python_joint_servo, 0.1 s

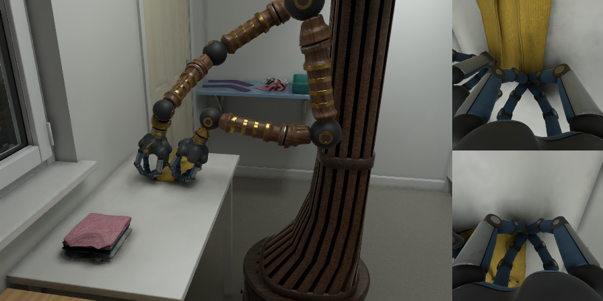R joints -9 60 -98 61 49 -66 129, 659 225 823, 28 1 -96, 67 -72 18, 15, tips 0 -19 173, 14 0 170, 0 15 170, -14 0 170. L joints -4 -18 2 118 2 -71 46, 528 229 826, 47 -3 -88, -63 -71 -31, 13, tips 0 18 172, 14 0 170, 0 -14 170, -14 0 170. Torso joints 509. Base. Camera 82 1592 1521, 17 -91 -38, -98 -18 -1
right.servo_j([-0.152, 1.045, -1.716, 1.073, 0.850, -1.149, 2.256])
right.gripper.move(0.015)
right.move_thumb(0.000, -0.019, 0.173)
right.move_index(0.014, 0.000, 0.170)
right.move_middle(0.000, 0.015, 0.170)
right.move_ring(-0.014, 0.000, 0.170)
left.servo_j([-0.063, -0.320, 0.036, 2.059, 0.028, -1.246, 0.809])
left.gripper.move(0.013)
left.move_thumb(0.000, 0.018, 0.172)
left.move_index(0.014, 0.000, 0.170)
left.move_middle(0.000, -0.014, 0.170)
left.move_ring(-0.014, 0.000, 0.170)
torso.move(0.509)
base.move(0.000, 0.000, 0.000)

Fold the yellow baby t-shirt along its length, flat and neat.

right.servo_j([-0.147, 1.043, -1.718, 1.081, 0.847, -1.151, 2.260])
right.gripper.move(0.010)
right.move_thumb(0.000, -0.016, 0.173)
right.move_index(0.012, 0.000, 0.170)
right.move_middle(0.000, 0.012, 0.170)
right.move_ring(-0.012, 0.000, 0.170)
left.servo_j([-0.065, -0.325, 0.032, 2.060, 0.025, -1.242, 0.815])
left.gripper.move(0.008)
left.move_thumb(0.000, 0.016, 0.173)
left.move_index(0.011, 0.000, 0.170)
left.move_middle(0.000, -0.012, 0.170)
left.move_ring(-0.012, 0.000, 0.170)
